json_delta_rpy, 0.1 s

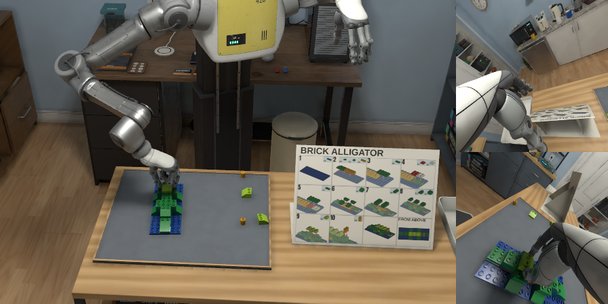R 395 -387 77, 1 0 -100, 40 92 1, 13, tips 15 31 134, 19 72 136, 7 48 68, -11 47 60. L 578 96 552, 0 0 -100, -100 0 0, 104, tips 9 10 133, 25 -112 135, 6 -113 135, -11 -113 131. Base. Camera 1781 -711 1222, -76 29 -58, 36 93 1

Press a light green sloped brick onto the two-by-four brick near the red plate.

{"right": {"position": {"x": -0.1, "y": 0.1, "z": -1.9}, "grip": 0.00}}
